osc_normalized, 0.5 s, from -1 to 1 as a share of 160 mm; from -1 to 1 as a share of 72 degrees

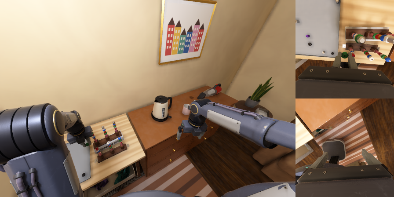R 364 -253 1063, 0 -1 -100, 0 -100 1, 110. L 400 351 983, 0 0 -100, 41 -91 0, 20. Base. Camera 59 -5 1568, 80 -4 -60, -5 -100 0

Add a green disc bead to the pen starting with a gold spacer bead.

[0.002, -0.002, -0.001, 0.000, 0.000, 0.000, -1.00, -0.037, -0.241, -0.084, 0.000, 0.000, 0.000, 1.00, 0.000, 0.000, 0.000]
